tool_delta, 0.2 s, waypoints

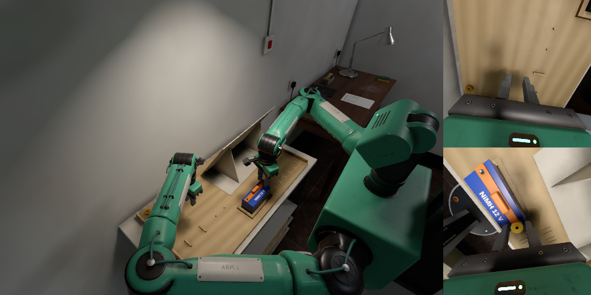R 177 776 676, -1 100 0, -48 0 88, 34. L -133 757 559, 0 100 1, 75 1 -66, 25. Camera 882, -1 65 76, 100 1 0

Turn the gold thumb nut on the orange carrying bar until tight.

R499500500500500512484 L500500500
